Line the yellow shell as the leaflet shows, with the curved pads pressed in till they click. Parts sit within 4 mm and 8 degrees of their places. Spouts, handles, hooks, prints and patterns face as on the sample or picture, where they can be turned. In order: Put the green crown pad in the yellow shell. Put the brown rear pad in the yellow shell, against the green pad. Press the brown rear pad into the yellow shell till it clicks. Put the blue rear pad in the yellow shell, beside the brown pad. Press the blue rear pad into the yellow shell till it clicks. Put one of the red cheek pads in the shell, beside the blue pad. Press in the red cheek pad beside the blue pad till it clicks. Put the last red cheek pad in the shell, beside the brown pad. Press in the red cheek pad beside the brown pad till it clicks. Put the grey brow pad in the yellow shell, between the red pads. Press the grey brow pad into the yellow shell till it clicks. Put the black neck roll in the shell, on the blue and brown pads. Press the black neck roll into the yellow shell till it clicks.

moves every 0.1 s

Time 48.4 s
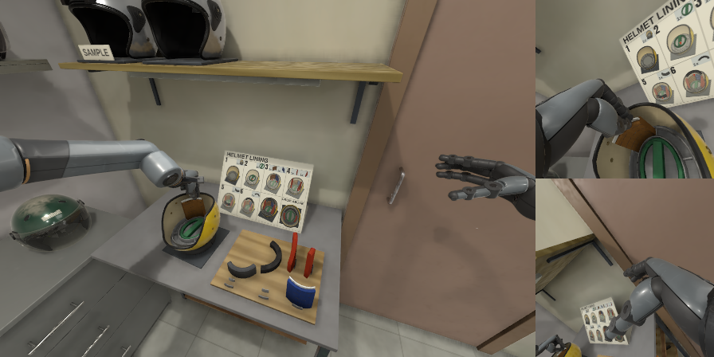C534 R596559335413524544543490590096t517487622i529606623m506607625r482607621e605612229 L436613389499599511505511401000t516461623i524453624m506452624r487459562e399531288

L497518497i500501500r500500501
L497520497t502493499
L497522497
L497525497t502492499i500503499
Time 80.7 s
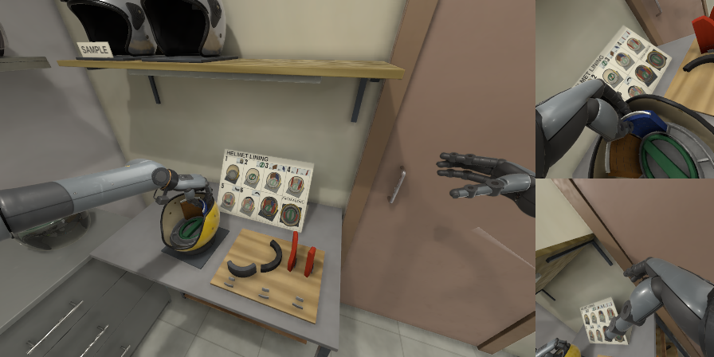C534 R596558335413524544543490590096t517487622i529606623m506607625r482607621e605612229 L445614380508598517423517438006t516468623i524444624m506446624r486457556e387550280

L498502502498498499500e502499503
L499501501e502497503
hold
hold
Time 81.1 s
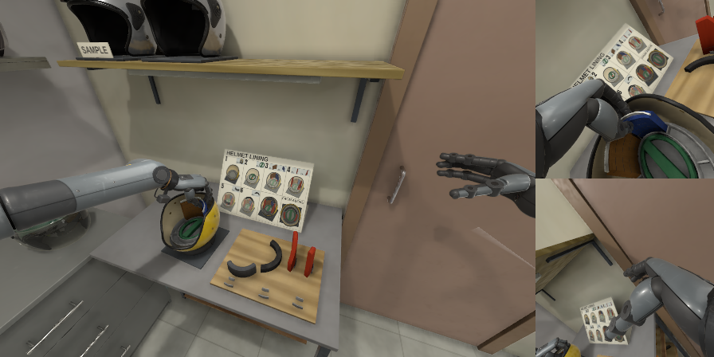C534 R596558335413524544543490590096t517487622i529606624m506607625r482607621e605612229 L445615381509598515425517436006t516468623i524444624m506445625r486457556e388550280

hold
Lt501489497i500506498m500505498
Lt500496499i500502499m500502499
Lt500501500i500499500m500499500
Lt500501500i500499500m500499500
Lt500502500i500498500m500498500
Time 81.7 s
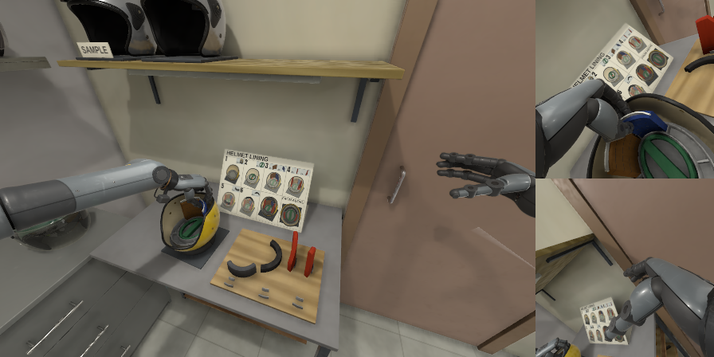C534 R596558335413524544543490590096t517487622i529606623m506607625r482607621e605612229 L445615381509599514425516436009t516469623i524443624m506444625r486457556e388550280

Lt500502500i500498500m500497500
Lt500504500i500496500m500496500
Lm500495500
Lt500502500i500498500
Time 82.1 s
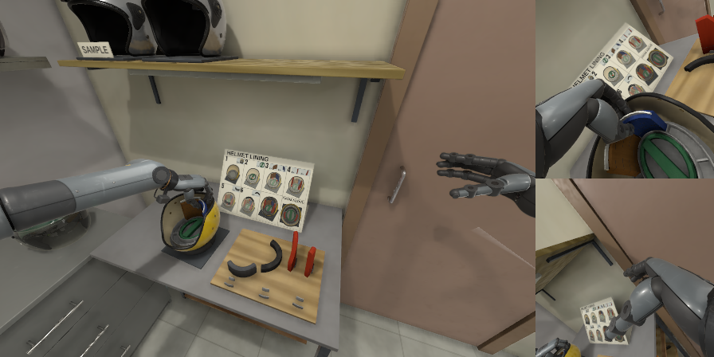C534 R596557335413524544543490590096t517487622i529606623m506607625r482607621e606612229 L445615381509599514425516436015t516473623i525439624m506443624r486457556e388550280

Lt500499500m500495501
L501499501t500497500m500494502
L501496501
L502493502m500494502
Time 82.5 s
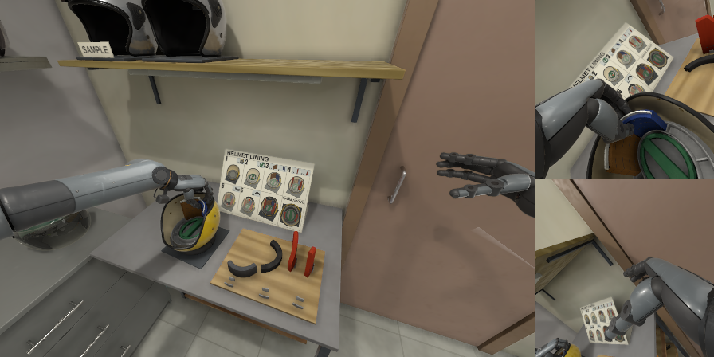C534 R596557335413524544543490590096t517487622i529606623m506607625r482607621e606612229 L445615381509599514425516436014t516471623i525439624m506442624r486457556e388550280

L503491502498501500500m500494502
L503491502497501501500
L503491502495502501500i500498500m500497500r500501503
L503493502494503501500t501500500i500497500m500499499r500502506
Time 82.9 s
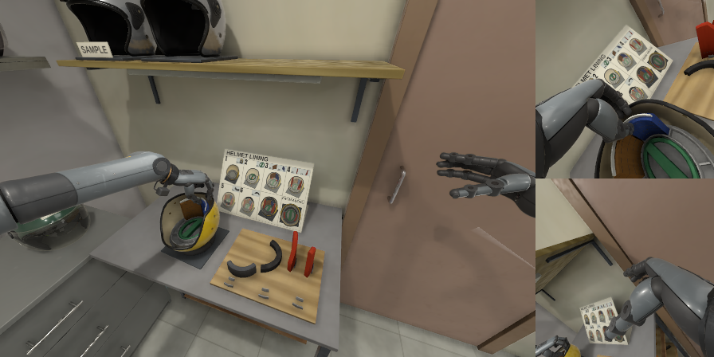C534 R596558335413524544543490590096t517487622i529606623m506607625r482607621e605612229 L446611381509599510423513437017t516470623i525439624m506436625r486457557e389549282

L502496501495502501500m500500499r500503507
L501499500498501501500r500502506
L500500500r500500504
hold
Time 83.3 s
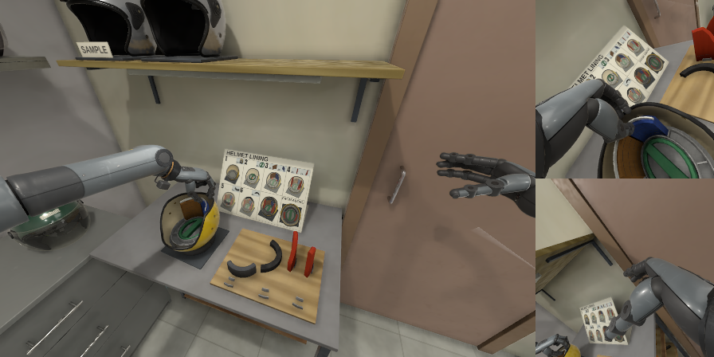C534 R596558335413524544543490590096t517487622i529606623m506607625r482607621e605612229 L446610381508600506422509438018t517470623i525436624m506435625r487460565e391549284

hold
hold
Lt500497500i500504500m500505500r500500501
L500499501
L501499501i500504500m500505500
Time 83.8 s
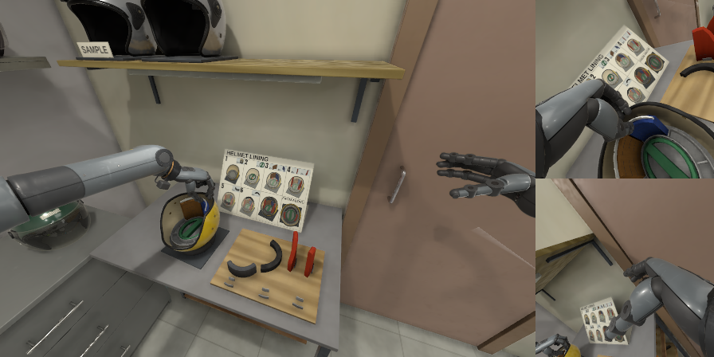C534 R596558335413524544543490590096t517487622i529606623m506607625r482607621e605612229 L446610382508600506422510438012t517468623i525439624m506440625r487459566e391549284

Lt500497501i500504500m500505500
L500501500i500504500m500505500
L499504500t500497500i500504500m500505500
L499506499t500495500i500505500m500505500
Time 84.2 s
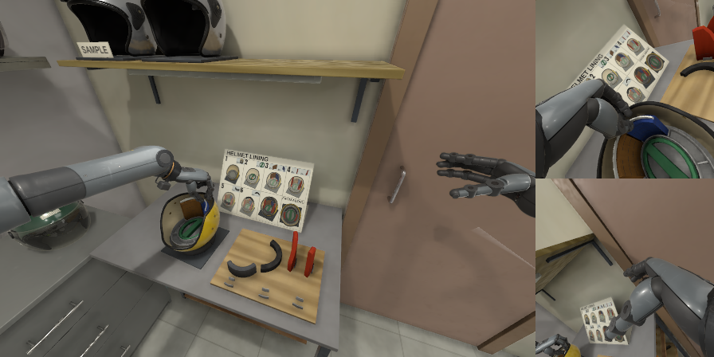C534 R596558335413524544543490590096t517487622i529606623m506607625r482607621e605612229 L446611382508600506422509438004t517465624i524444625m506445625r487459566e391549284

L500506499t500494500i500505500m500504500
L500505499i500505500m500503500
L500505499t500499500i500501500m500501500
L500508498t501488495i500505497m500506496r500500499
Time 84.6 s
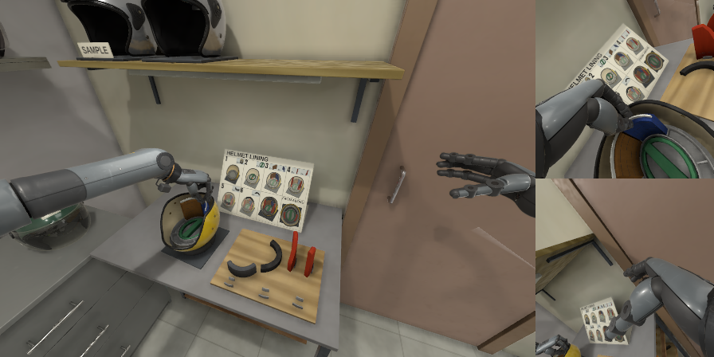C534 R596558335413524544543490590096t517487622i529606623m506607625r482607621e605612229 L446612382508599506422510438000t517463624i524447625m506447625r487459566e391550284

L500510498t503475488i499511494m500512492r500500497
L500512498
L500513498t504478490i499509496m500512494r500500497
L500515497t504477490m500513494r500500497
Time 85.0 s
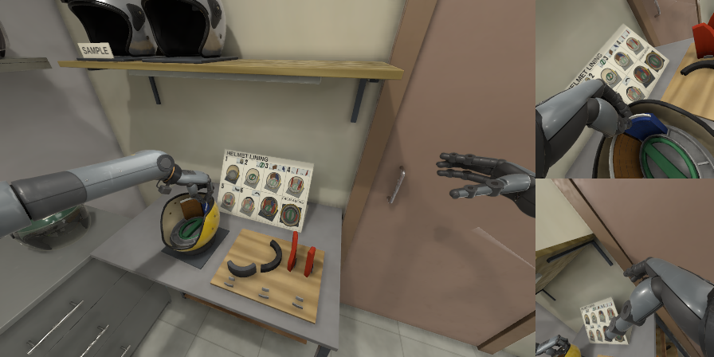C534 R596558335413524544543490590096t517487622i529606623m506607625r482607621e605612230 L446613382508599508422511438000t516461623i524448623m506447624r487459563e391551284

L500517497i499510496m500514494
L501519498t504475489i499510496m500513494r500500497
L501522498
L501524497t505474488r500499498
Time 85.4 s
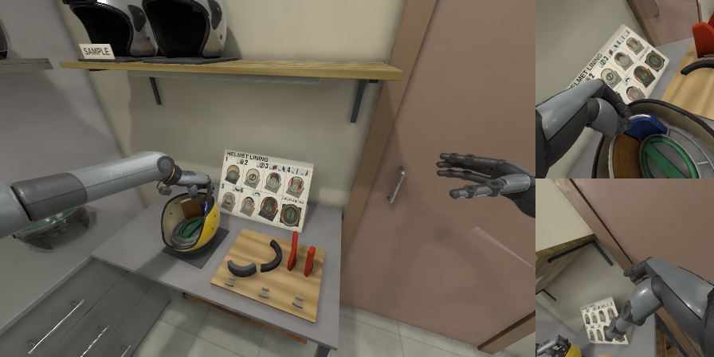C534 R596557335413523544543490590096t517487622i529606623m506607625r482607621e605612230 L446613383508599509422512438000t515461623i524449623m506447624r487459560e390551285

L501526497t505473488i499511495m500514493r500499498
L501529497
L501531497e503505504
L499503504499500500500
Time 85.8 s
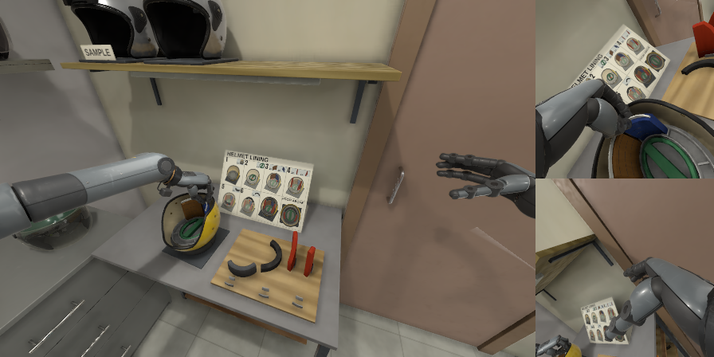C534 R596558336413523544543490590096t517487622i529606623m506607625r482607621e605612231 L446613383508599510422512438000t515461623i524449624m506447624r487458558e390551285

hold
L500504504
Lt505470486i499511495m500513493
hold
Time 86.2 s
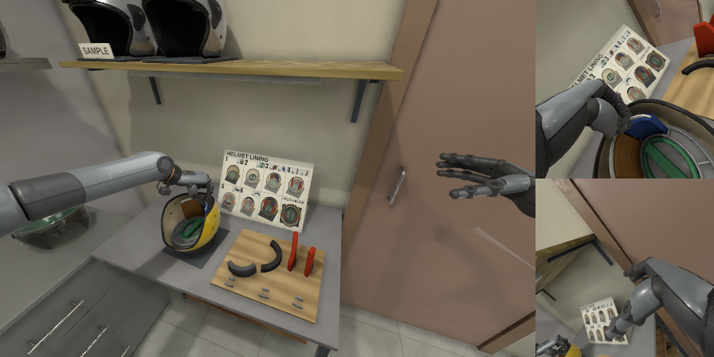C534 R596558335413524544543490590096t517487622i529606623m506607625r482607621e605612230 L446613382508599509422512438000t516462623i524450623m506449624r487458558e390550284

Lt505469485i499512494m500514492r500499499
L500504502499500500500
L500503501497501500500t505468484i499514493m500515491
L500499500496501501500t506467483m500516491
R499501502 L500492500
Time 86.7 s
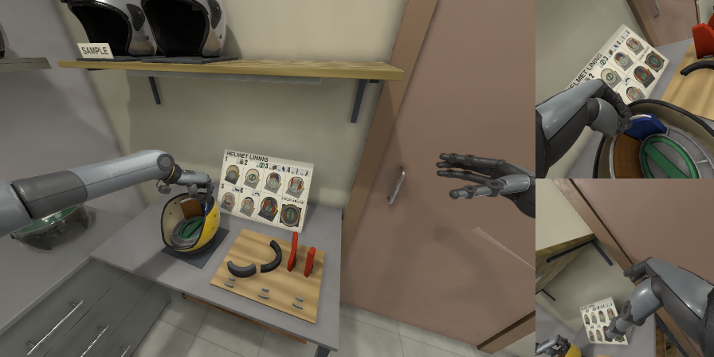C534 R596558335413524544543490590096t517487622i529606623m506607625r482607621e605612229 L446613382508599506422510438000t516461623i524450623m506448624r486457557e391550284

L499488500
L499488500
Lt506467483i499516492m500517489r500500499
Lt505475487i499513494m500513492
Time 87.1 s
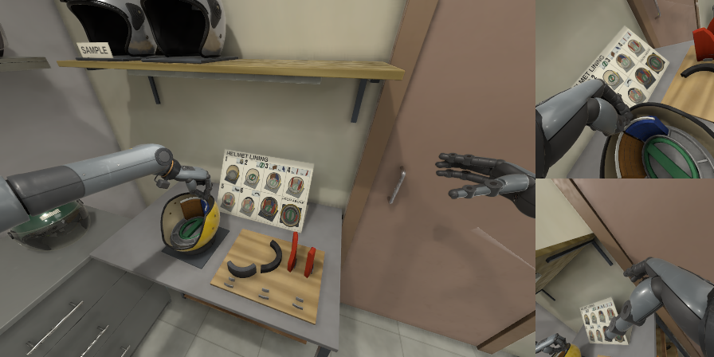C534 R595558335413524544543490590096t517487622i529606623m506607625r482607621e605612229 L446609382508600506422510438000t516454621i524450623m506452623r486457557e391549284

L500501500t505474486i499514493
Li499515493
Li499516492
L501500499m500514491
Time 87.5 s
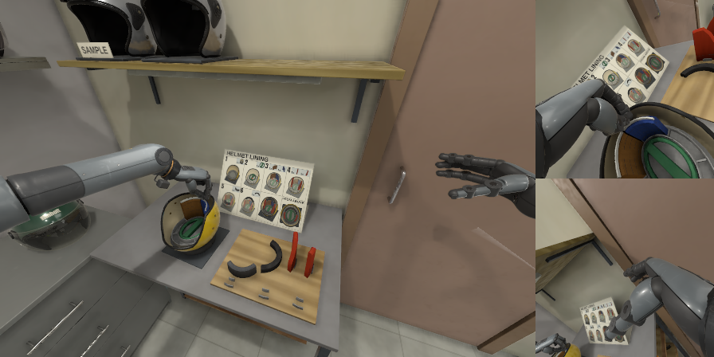C534 R595558335413524544543490590096t517487622i529606623m506607625r482607621e605612229 L446610382507600506422509438000t515454621i524449624m506451623r486457556e391549284

Lt506474485
R501500499 L501501500t505479489i499513494m500511494r500499498
Lt503486493i499509496m500507496
Lt502494496i500505498m500503498r500499498
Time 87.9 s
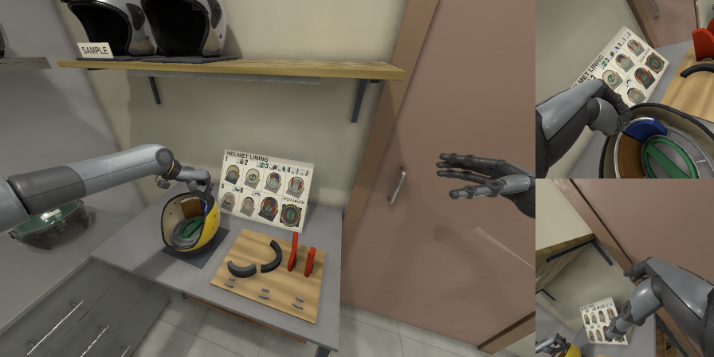C534 R596558335413524544543490590096t517487622i529606623m506607625r482607621e605612229 L447610382507600506422509438000t516454621i524449624m506451624r486457555e391549284

Lt501499499i500502500m500501500r500499498
L500498500t500504500i500497501m500496501r500500501
L501496500t500515501i501486502m500484502r500503505
L503493497500502500500t500524501i502477501m500478502r500502508
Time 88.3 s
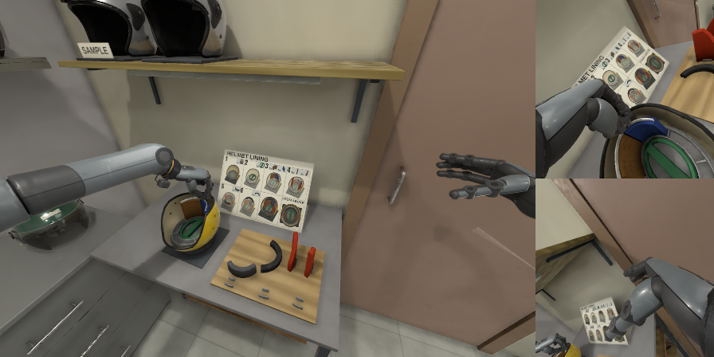C534 R596558335413524544543490590096t517487622i529606623m506607625r482607621e605612229 L447609382507600506422509438000t516459621i524445625m506447625r486457556e391549284

L507490494500503500500t500523502i502482501m500478501r500502510
L513487489500506500500i501487499r500501508
L519486485499509501500i500495499
L525487482499510501500t500501500i500498499
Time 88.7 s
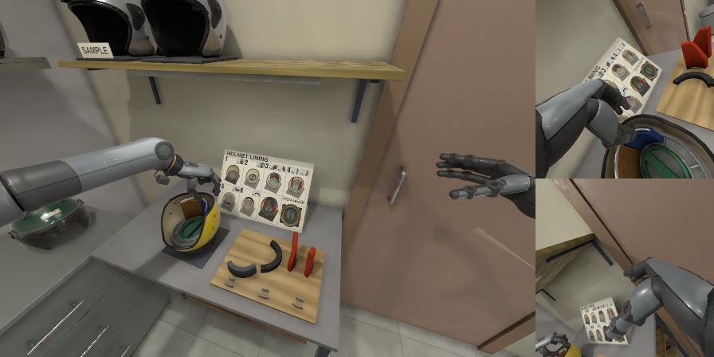C534 R596558335413524544543490590096t517487622i529606623m506607625r482607621e605612229 L451605378508600505418509444039t516481623i526426626m506426626r487460565e391547283

L530489481500511501500m500500499
L534494480500512500500t501499500
R500500500 L537499479500513500500i500501500
L540503480500513500500t501499501m500501500e509499509
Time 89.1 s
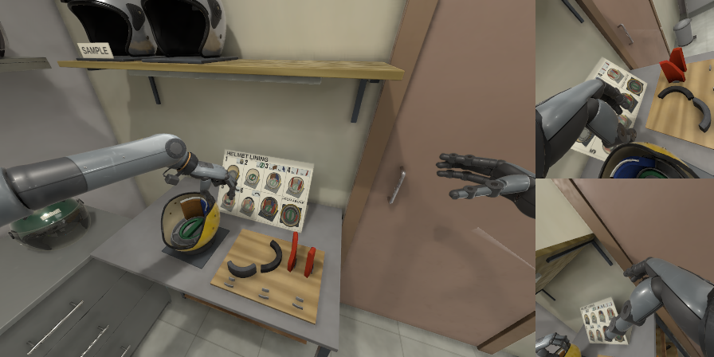C534 R596558335413524544543490590096t517487622i529606623m506607625r482607621e605612229 L466601369507600504408508461039t516481623i526425625m506425625r487460566e392547285

L542506481499512500500
L543507482499511500500
L545508483500512500500
L545509484500512500500
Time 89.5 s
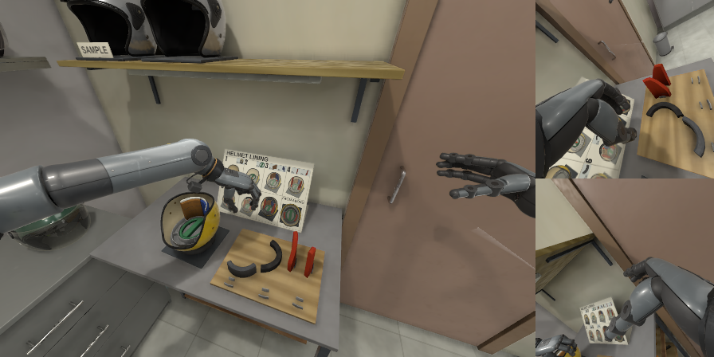C534 R596558335413524544543490590096t517487622i529606623m506607625r482607621e605612229 L485603360507600502403508479038t517480624i526426625m506426625r487460566e398548291

L545509486500511500500e522505517
L545509487500511500500e525506518
L545510488500512500500e528508518
L543511489500511500500e530509518
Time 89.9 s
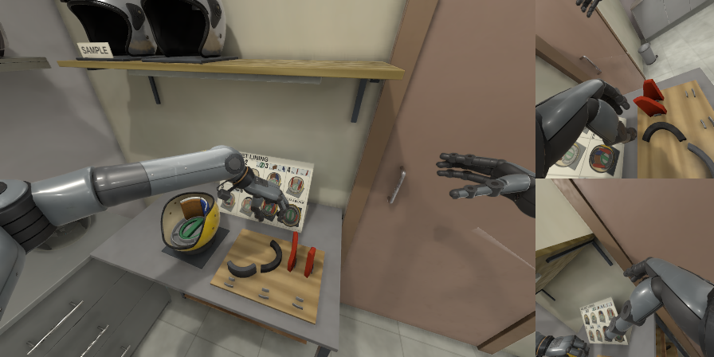C534 R596558335413524544543490590096t517487622i529606623m506607625r482607621e605612229 L505608354507600500400507496038t517480624i526426625m506426625r487460566e410551299

Re500501500 L541513489500511500500e530510515
L535514490501509500500e527509513
L527515491500507500500e521509509
R499499500 L517510494500504500500
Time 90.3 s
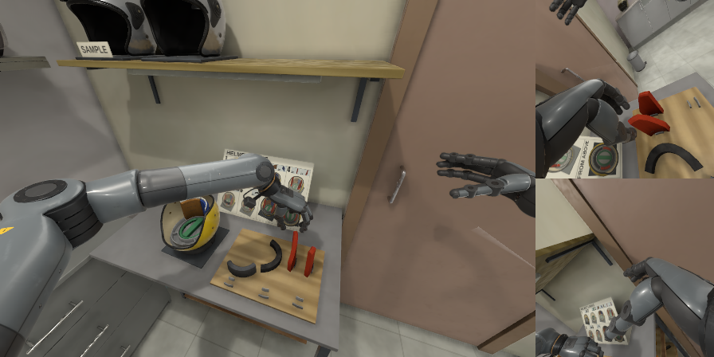C534 R596557335413524544543490590096t517487622i529606623m506607625r482607621e605612229 L520613350507600499401507510038t517480624i526426625m506426625r487460566e421555304

L508508496500502500500
L502505498
hold
hold
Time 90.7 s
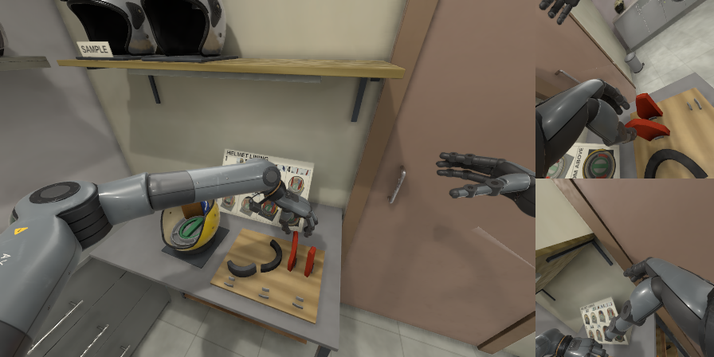C534 R596557335413524544543490590096t517487622i529606623m506607625r482607621e606612229 L522616349507600499401507512038t517480624i526426625m506426625r487460566e423556305

R501500500 L501500500
hold
hold
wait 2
L499499499
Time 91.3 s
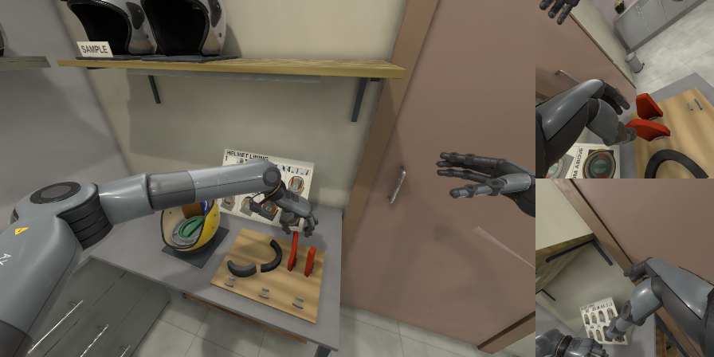C534 R596557335413524544543490590096t517487622i529606623m506607625r482607621e606612229 L522616349507600499401507512038t517480624i526426625m506426625r487460566e423556305

hold
hold
L500499500
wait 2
Re497496497 L500503500t500496500i499506500m500505500
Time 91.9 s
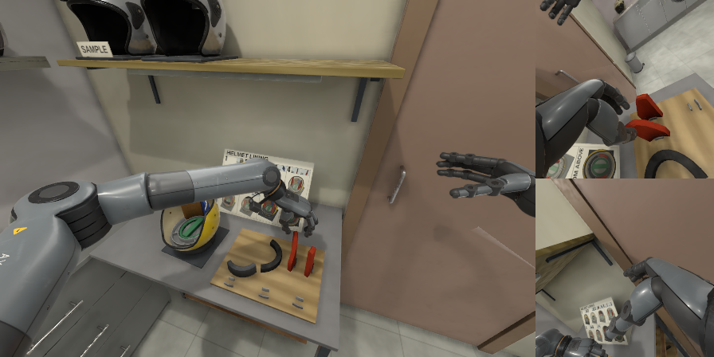C534 R596558335413524544543490590096t517487622i529606623m506607625r482607621e605612229 L522616349507600499401507512038t517480624i526426625m506426625r487460566e423556305

L500506501t500495500
L500511501i499506500m500505500
L500514500t500496500i499507500m500506500
L500512500500500501500t500496500i499506500m500505500
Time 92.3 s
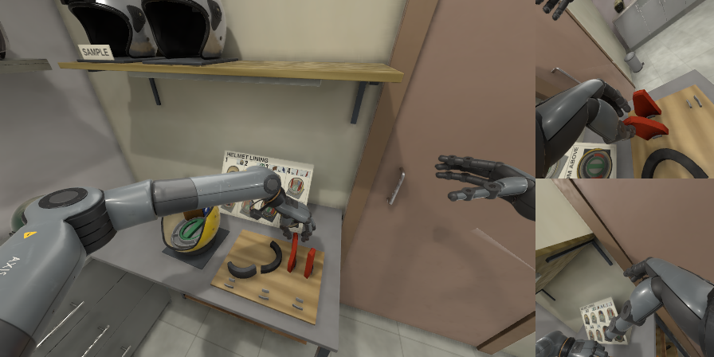C534 R596559335413524544543490590096t517487622i529606623m506607625r482607621e605612228 L522622349506600499401507512025t517475624i525434625m506433625r487460566e424559305

L500508500t500496500i499507500m500506500
L500504500t500496500i499507500m500506500
Lt500496500i499507500m500506500
Lt500495500i499507500m500506500
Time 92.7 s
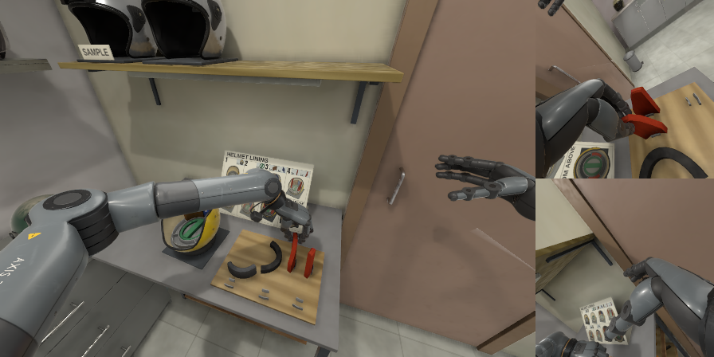C534 R596559335413524544543490590096t517487622i529606623m506607625r482607621e605612228 L522624349506600499401506512013t517471624i524442625m506440625r487460566e424560305

Lt500495500i499507499m500506500
Lt500499500i500502499m500506500
Lm500506500
Lt501491498i500506498m500502498
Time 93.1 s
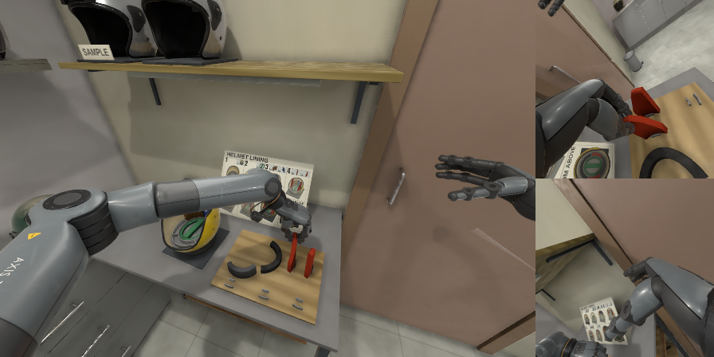C534 R596559335413524544543490590096t517487622i529606623m506607625r482607621e605612228 L522623349506600499401506512010t517471624i524444625m506445626r487460566e424560305

Lt501484496i499509498m500503497r500500497
Lt502479494i499511497m500505496
L499498499t502481494m500507496r500500497
L498495499i499511496m500508496r500500497
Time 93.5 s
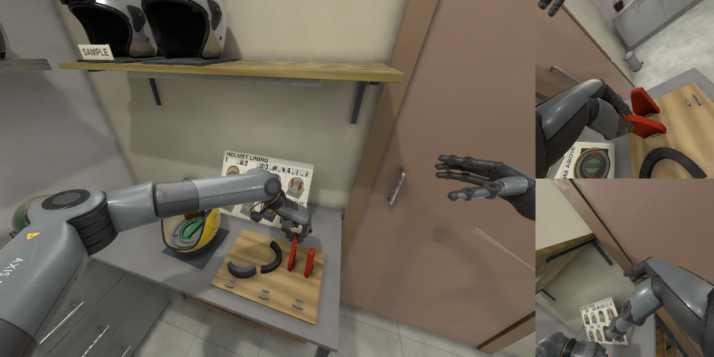C534 R596559335413524544543490590096t517487622i529606623m506607625r482607621e605612228 L522623349506600499401506512007t516468624i524445626m506444625r487460564e424560305

L497490499i499511496r500500497
L494486499t502487497i499509497m500506498
L488483497499501500500t502487496m500505498r500500497
L482482496
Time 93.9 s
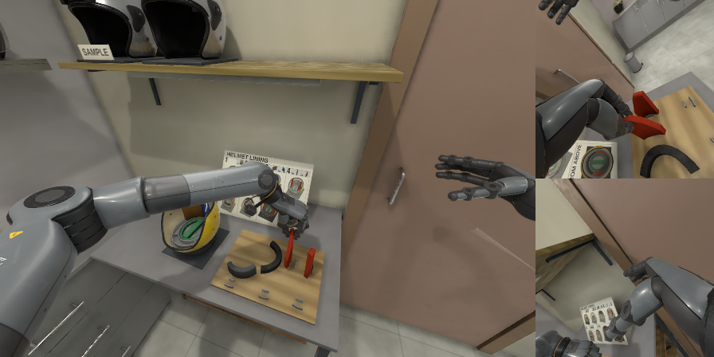C534 R596559335413524544543490590096t517487622i529606623m506607625r482607621e605612228 L518617348506600498401506512006t516468624i524446626m506445625r487460560e421557304

L476482496499501500500r500499497e481488493
L472483495499501500500
L470485495499502501500
L472487495t503486496r500499499
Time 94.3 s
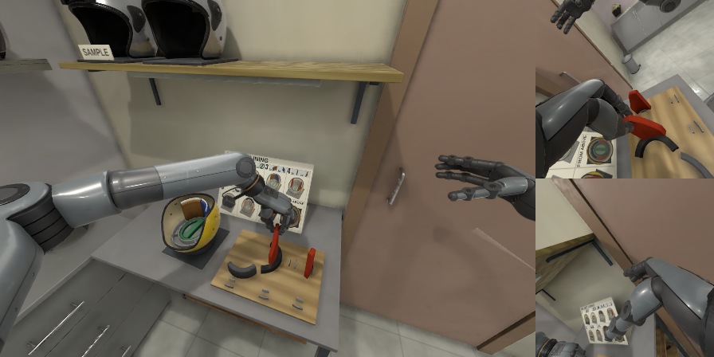C534 R596559335413524544543490590096t517487622i529606623m506607625r482607621e605612228 L506610346505600497401506514007t516468624i524446626m506445625r487459558e412553300

L478489497t503484495i499509496m500506497
L484493498t503486496i499508497r500499499
L492497499m500505498r500499499
L498499500
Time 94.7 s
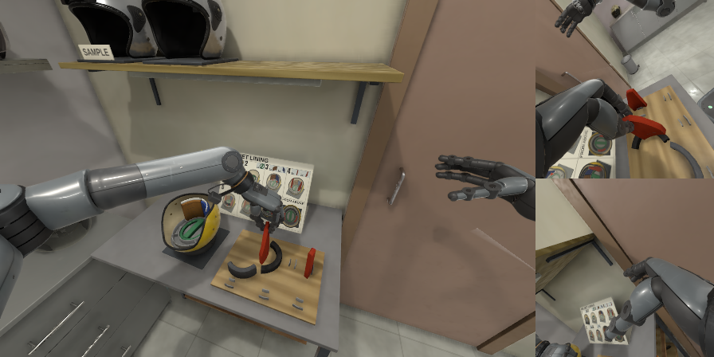C534 R596559335413524544543490590096t517487622i529606623m506607625r482607621e605612228 L501607345505600497401506514007t517468624i524446625m506445625r487458557e406552297

hold
hold
L495497499500500501500
L488494498
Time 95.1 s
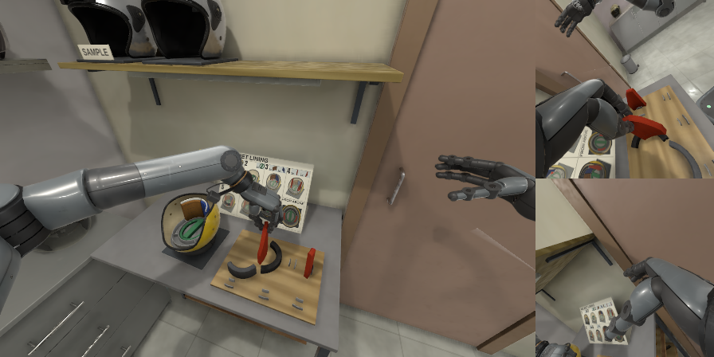C534 R596559335413524544543490590096t517487622i529606623m506607625r482607621e605612228 L499607345504600497401505514007t517468624i524446626m506445625r486457556e406552297

L479491497499499501500e487490490
L471489496498498502500
L463486496499498502500i499509497
R499499500 L458485495499498502500
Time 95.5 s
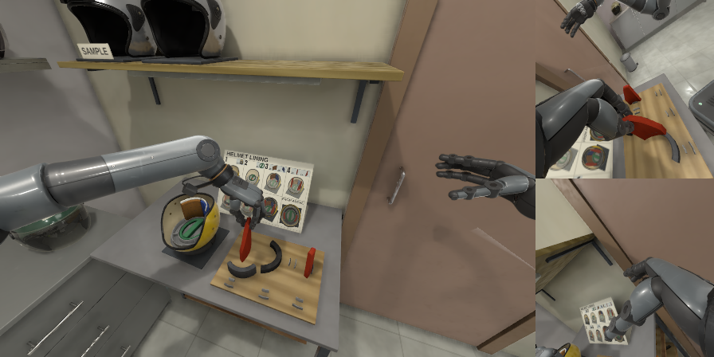C534 R596559335413524544543490590096t517487622i529606623m506607625r482607621e605612229 L488602344502600496401503512007t517468624i524446626m506445625r486457556e398547291

L456485495498498503500
L456484495498499503500t502484495m500506497
R501500500 L457484496498498503500t503483495i499510496m500507497e483489479
L457484496498498503500t503482494e485488479
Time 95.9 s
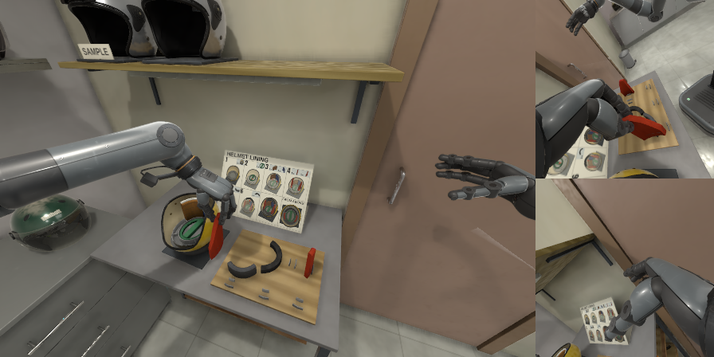C534 R596559335413524544543490590096t517487622i529606623m506607625r482607621e605612229 L466594341498600493400499509006t516468624i524446625m506445625r486457556e390544281

L457485498498498502500e487490480
L458487500499499502500i499510496
L460489505
L464494511501502501500
